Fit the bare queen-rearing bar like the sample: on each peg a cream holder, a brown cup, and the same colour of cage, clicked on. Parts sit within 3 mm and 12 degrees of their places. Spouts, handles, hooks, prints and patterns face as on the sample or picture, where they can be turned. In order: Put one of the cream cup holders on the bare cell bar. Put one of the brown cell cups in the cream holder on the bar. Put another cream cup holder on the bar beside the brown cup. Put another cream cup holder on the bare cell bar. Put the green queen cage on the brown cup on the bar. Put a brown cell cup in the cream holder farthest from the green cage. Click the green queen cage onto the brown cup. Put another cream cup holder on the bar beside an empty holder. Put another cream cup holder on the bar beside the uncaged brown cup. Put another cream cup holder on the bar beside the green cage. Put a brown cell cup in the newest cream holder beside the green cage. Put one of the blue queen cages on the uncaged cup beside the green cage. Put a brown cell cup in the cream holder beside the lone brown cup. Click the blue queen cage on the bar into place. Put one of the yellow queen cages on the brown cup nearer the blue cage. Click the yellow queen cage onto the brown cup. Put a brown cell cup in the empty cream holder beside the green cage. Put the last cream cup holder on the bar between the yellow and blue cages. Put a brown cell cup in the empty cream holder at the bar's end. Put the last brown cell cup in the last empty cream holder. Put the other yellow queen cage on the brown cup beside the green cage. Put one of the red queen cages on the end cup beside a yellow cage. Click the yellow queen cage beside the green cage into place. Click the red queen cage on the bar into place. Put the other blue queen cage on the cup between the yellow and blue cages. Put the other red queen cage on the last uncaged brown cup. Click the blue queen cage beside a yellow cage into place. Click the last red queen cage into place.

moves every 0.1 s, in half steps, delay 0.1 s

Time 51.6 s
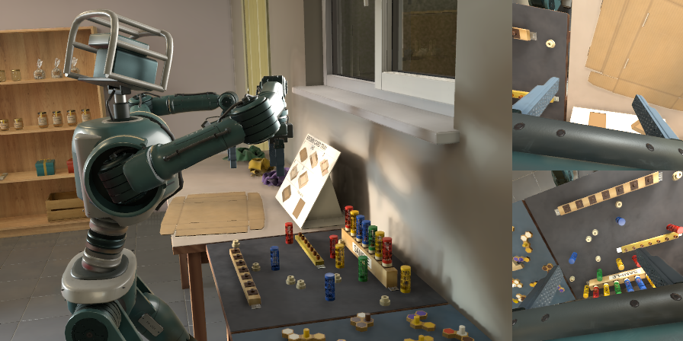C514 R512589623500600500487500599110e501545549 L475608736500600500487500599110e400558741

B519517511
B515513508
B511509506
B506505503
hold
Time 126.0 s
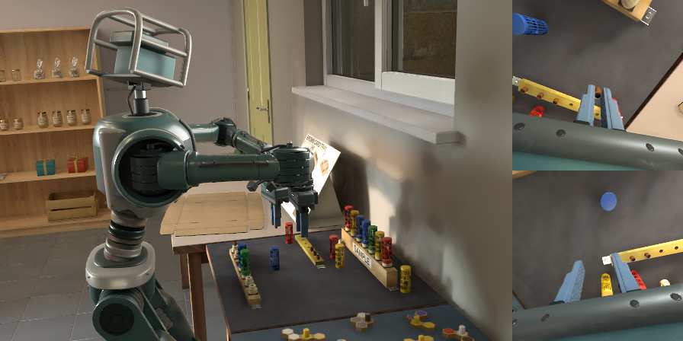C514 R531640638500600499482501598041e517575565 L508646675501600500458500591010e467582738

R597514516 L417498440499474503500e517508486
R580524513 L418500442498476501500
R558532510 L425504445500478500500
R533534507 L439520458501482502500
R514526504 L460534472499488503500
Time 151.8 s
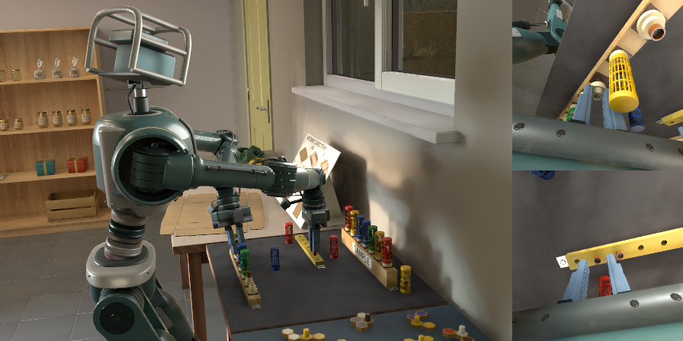C514 R538660658500600500482500598027e511587590 L482656644517594470586500551016e468591734

R503506501 L503506501
R501510502 L503508501
R500510500 L502508499
R499510498 L500508500
R500510500 L500508500
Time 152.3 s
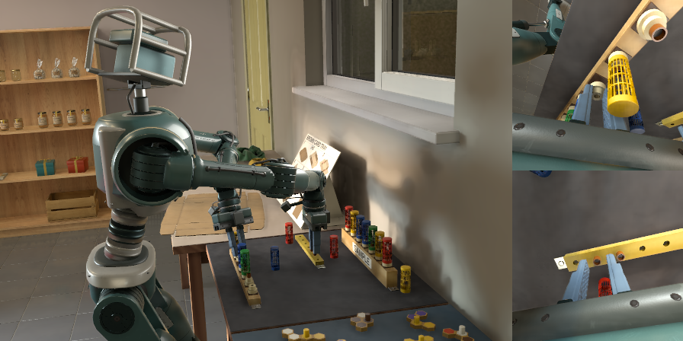C514 R538662658500600500482500598027e510588591 L483658644517594470586500551016e468592734

R500510500 L500510500
R498508501 L500510500
R500506500 L500514500
L500516500
L500512500
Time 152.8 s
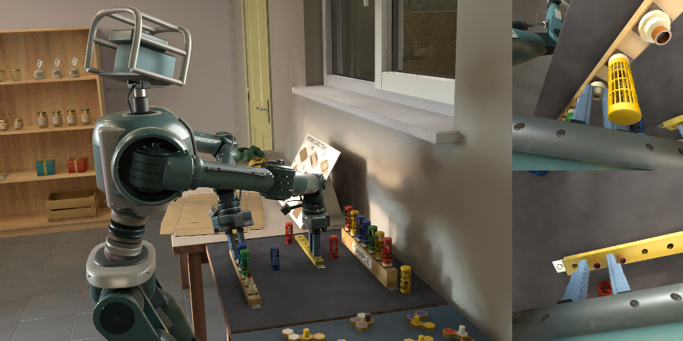C514 R538664658500600500482500598027e510590591 L483659644517594470586500550016e468593734

L502514499
L502514499
hold
hold
L500500500500500500500
hold
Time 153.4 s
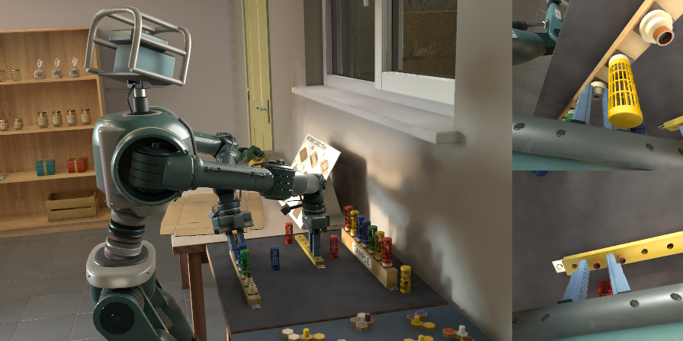C514 R538664658500600500482500598027e510590591 L483660644517594470586500550016e468594734

hold
hold
R500500500500500500481 L502500499500500500511
hold
hold
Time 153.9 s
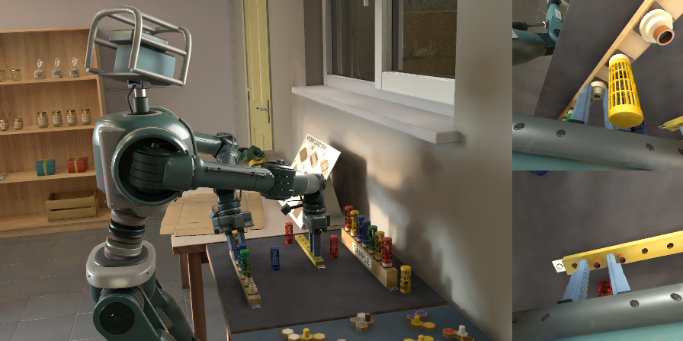C514 R538664658500600500482500598023e510590591 L483660644517594470587500550023e468594733

hold
hold
hold
R500494500
R500476500
R497456495502498499500
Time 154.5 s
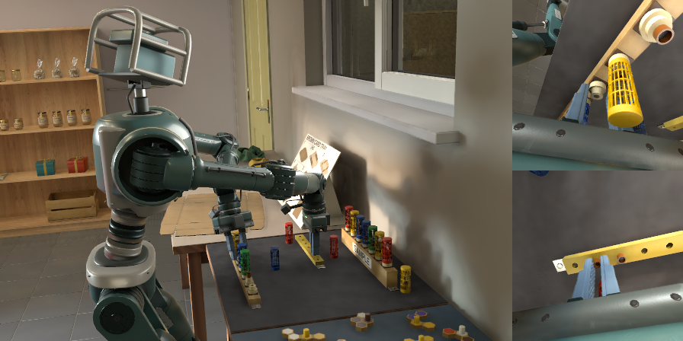C514 R538663658500600500482500598010e510589591 L483660644517594470587500550027e468594733

R491442487500496500500
R482440471500494500500 L500494500
R462448448501488502500 L501476502500498500500
R449464427501484502500 L509462504501494502500
R442480418500482500500 L524460510503486505500
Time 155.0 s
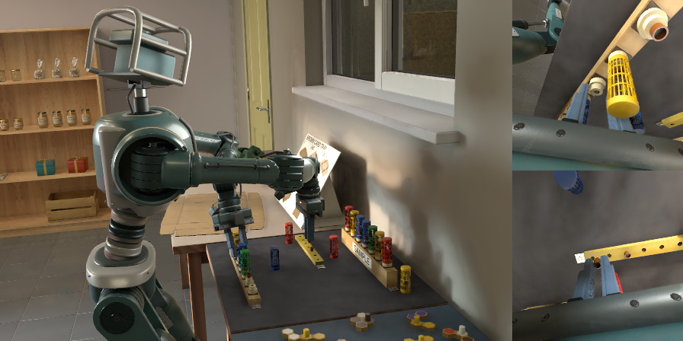C514 R532649650500600501475500597010e515581580 L483657644518594470586500551027e468593734

R440492414498480501500 L538466516504478507500
R435498410499478503500 L548476522505470509500
R434498408499478503500 L553484521505466509500
R433496406500478500500 L555490522505464509500
R434498408500478500500 L554494521505466509500
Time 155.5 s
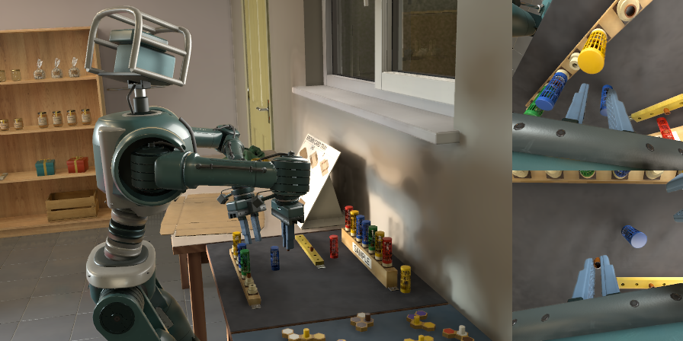C514 R516646626500600501457500590010e517577554 L494649649517596478571504571027e470587734

R434498408499478503500 L555498522505466509500e515486490
R434498408499478503500 L556500524505464509500
R434498408498478501500 L555502525507464510500
R442506418500480500500 L554502523506466511500
R453524434500484500500 L555502522505464509500
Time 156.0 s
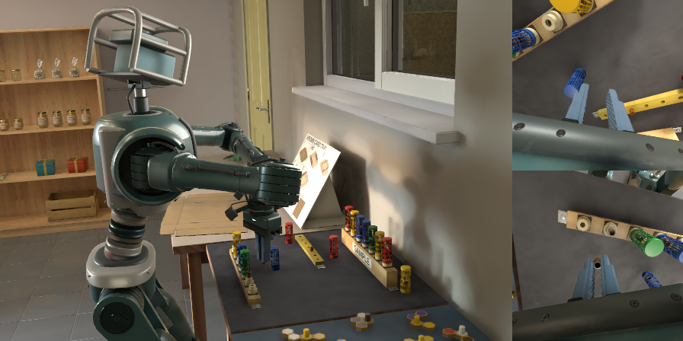C514 R500646604500600501441500581010e510575530 L508649655514598486546505588027e473585731

R467536456498490501500 L555502522505464509500
R483536477 L554502523505466509500
R496528493 L551502522505468509500
L547508520506470506500
R500504500 L546516518506470506500
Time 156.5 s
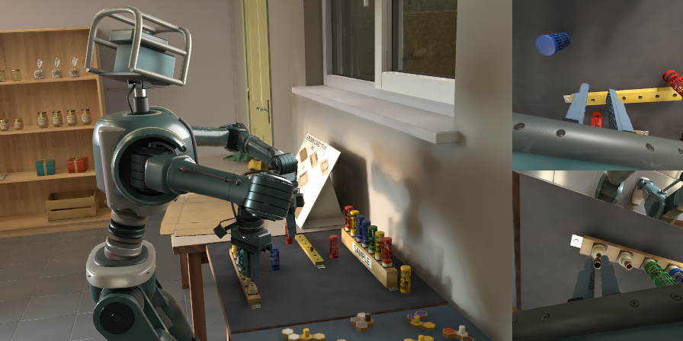C514 R493653594500600500435500576010e505579521 L522649661508600494515505599027e478585727

L547522520505470509500
L547526520505470509500
L542532518504472507500e519508472
L532532512502478504500
L517528507501488502500
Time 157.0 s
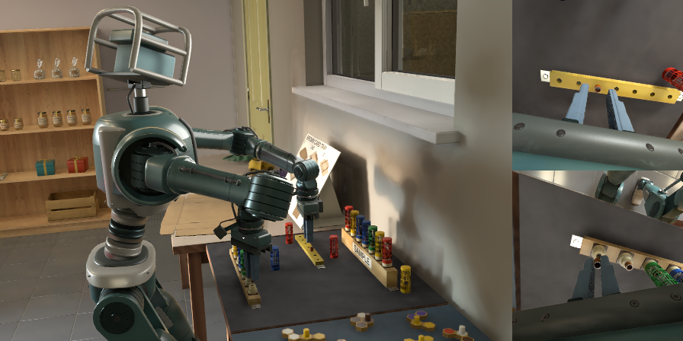C514 R493654594500600500435500576010e505579522 L534656666501600500487501599027e483587719

L506522503
L501512502
L500504500
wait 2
L500502500
R498504501 L500504500
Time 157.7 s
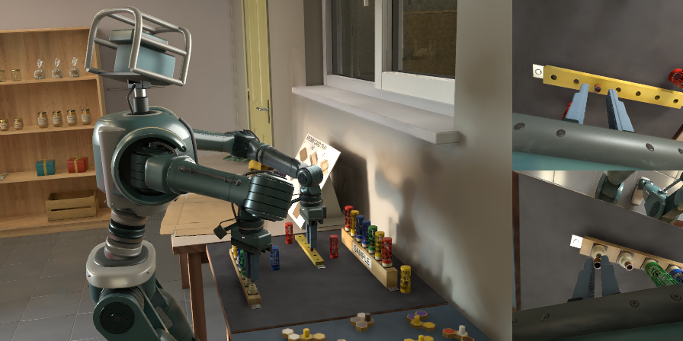C514 R493654594500600500435500576010e505579522 L537660667500600500482500598027e484589717

R497508504 L500508500
R497510504 L500510500
R498510501 L500510500
R500508500 L500510500
R500508500 L500510500
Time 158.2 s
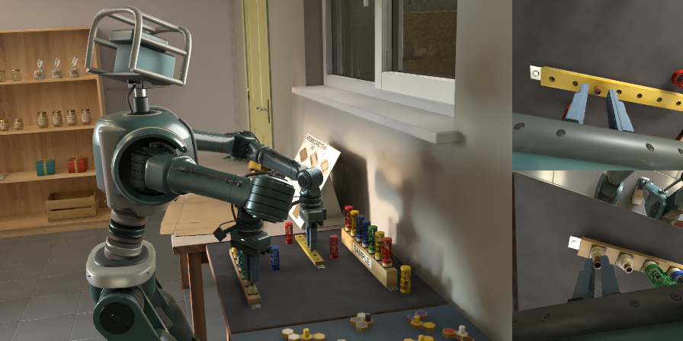C514 R493656594500600500435500576010e505581522 L536662667500600500482500598027e484590717

R500510500 L500510500
R500510500 L500508500
R500508500
R500508500
R500508500
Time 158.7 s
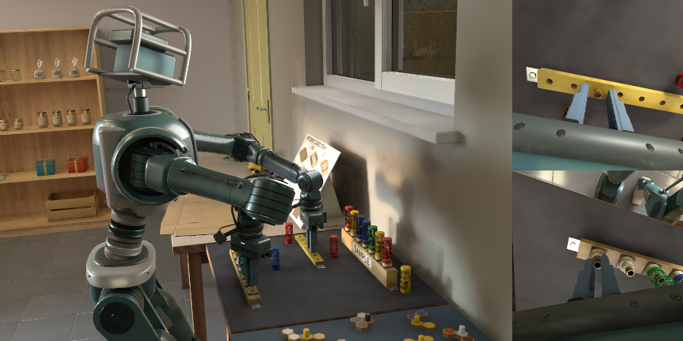C514 R493658594500600500435500576010e505582523 L537664667500600500482500598027e484591717

R500508500
hold
hold
R500500500
L500500500
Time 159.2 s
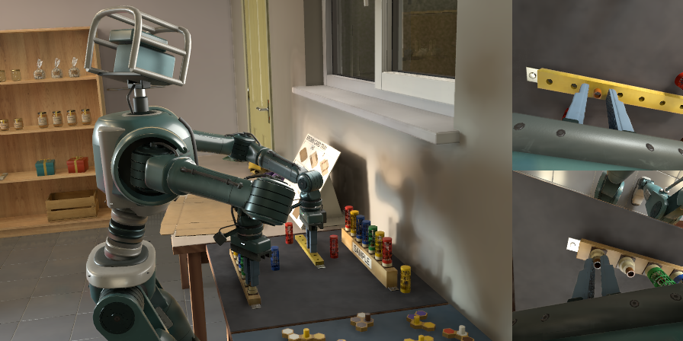C514 R493658594500600500435500576010e505582523 L536664667500600500482500598027e484591717

hold
hold
R500500500500500500531 L500500500500498500481
hold
hold
hold
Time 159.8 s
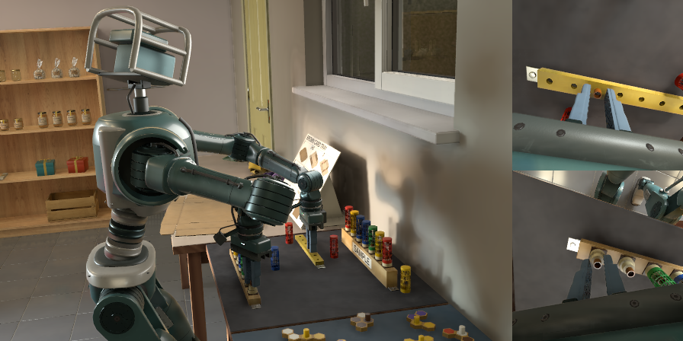C514 R493658594500600500435500576024e505582523 L536664667500600500481500598017e484591717

hold
hold
R500496500 L500496500
R503480501 L500482500
R510462501500502500500 L497464499
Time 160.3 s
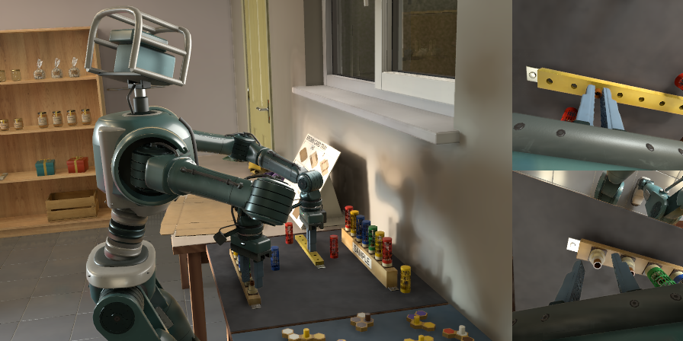C514 R493658594500600500435500576041e505582523 L536664667500600500481500598010e484591717

R530454502501512497500 L492448498
R553458501501522497500 L483442493502494499500
R576468502500530496500 L457450480500486500500
R590478503498536496500 L434460470500480500500
R593480504500538496500 L417474465500478500500e488488520
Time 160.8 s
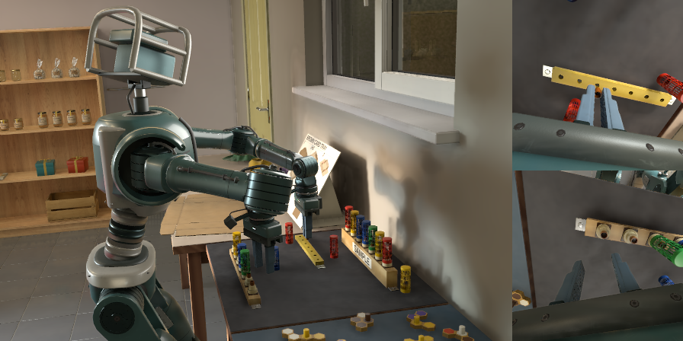C514 R503647595502600500447501585041e504576521 L532652665500600500476500597010e483586720

R596480505499538494500 L412484464500476500500
R595480503499538494500 L408490461499474503500
R598480504500538496500e513484520 L405492458499474503500
R595480503500536496500 L407494459500474500500
R595480503499536494500 L407496459500474500500
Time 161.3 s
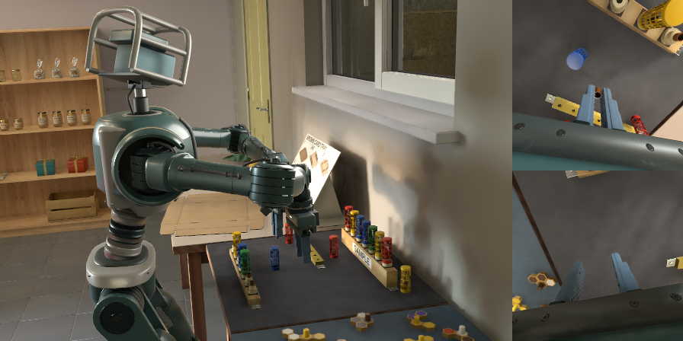C514 R529642596506600499480503598041e507573525 L508647654500600500455500590010e480586724

R595482503499538494500 L407498459499472503500
R595482503501538493500 L416502463499476503500e511516478
R595480503501538493500 L435520472500482500500e509520479
R597478502499538494500 L456534481500486500500
R594480501499538494500 L477536492
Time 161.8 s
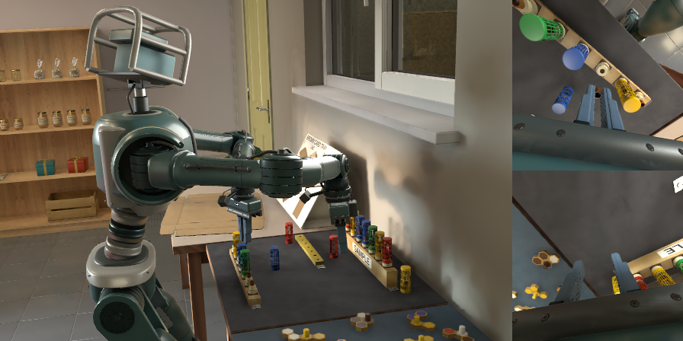C514 R554636596510599496515502599041e512571534 L486648645501600500437500578010e482591719

R595480503499538494500 L492528498
R590480503499536494500
R586484503499534494500 L500504500
R573492501499528494500
R556508502500520496500 L500500500
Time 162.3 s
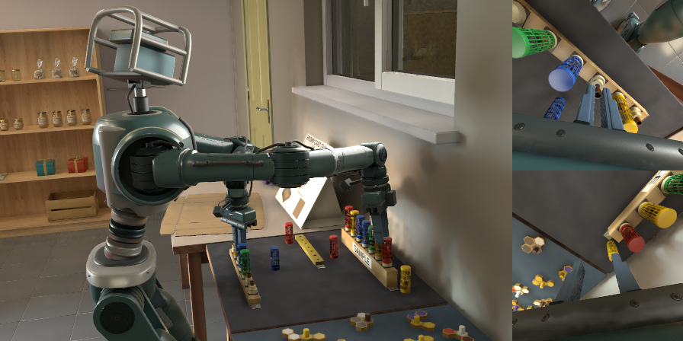C514 R579631597512599492548502588041e516571551 L483654643500600500435500576010e482595718

R541536500500516496500
R532560501500512496500
R530570500499512498500
R526566502499510498500
R517552502499506498500
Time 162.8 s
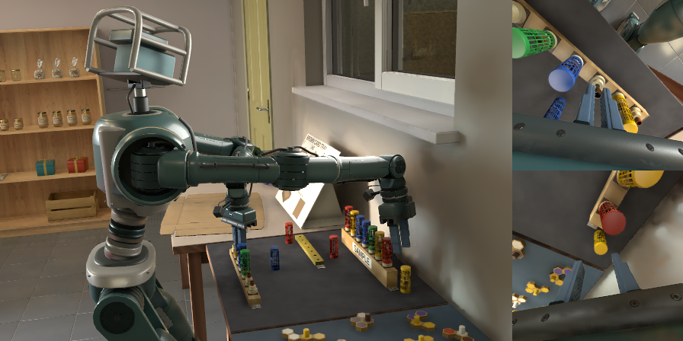C514 R590641597512599490561500579041e517578568 L483654643500600500435500576010e482595718

R507532501
R502516499
hold
hold
hold
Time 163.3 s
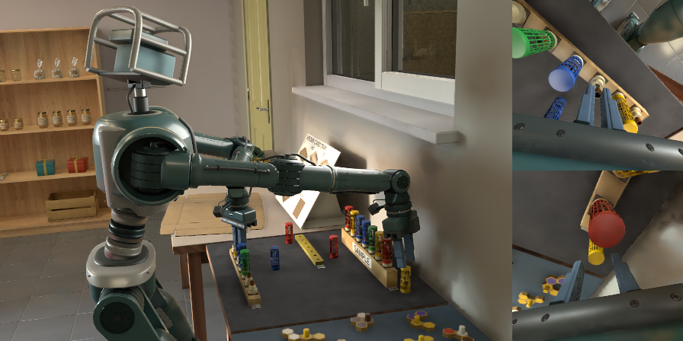C514 R592649598513599489563500578041e515583578 L483654643500600500435500576010e482595718

R500502500 L500502500
R500506500 L500504500
R499510498499502498500 L498506501
R499512498 L498508501
R499512498 L500508500
R498512501 L500506500
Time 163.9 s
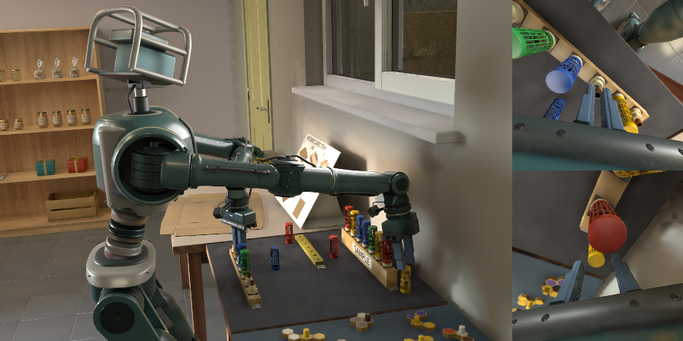C514 R592651597513598489564500577041e515584577 L483655643500600500435500576010e481595718

R500510500 L500506500
R500510500 L500508500
R500510500 L500510500
R500512500 L500514500
R502510499 L502516499
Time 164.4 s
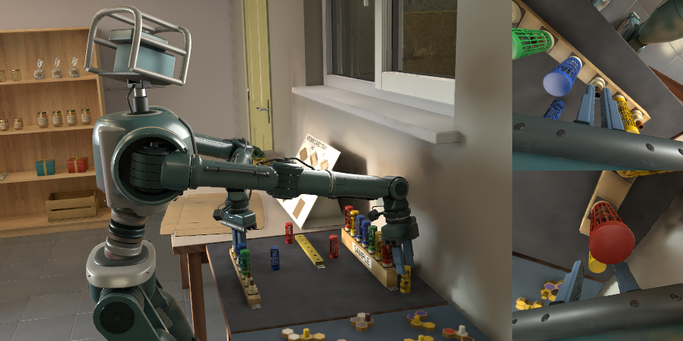C514 R592653597514598489564500577041e514586580 L483656644500600500435500576010e481596718

Re499502494 L500510500
Re502498487 L500508500
Re501498493 L500510500e500498500
Re500498500 L500510500e497496499
Re499500498 Le497502499
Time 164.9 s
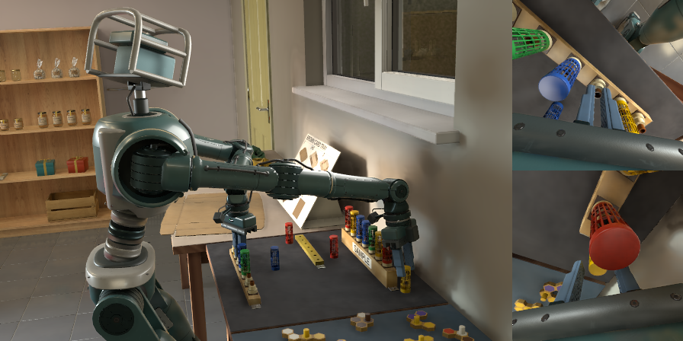C514 R592655597514598489564500577041e514587580 L483658643500600500435500576010e481597718

Re497502499 L500510500
Re497502499
Re497500499
Re498496501
Re497500499
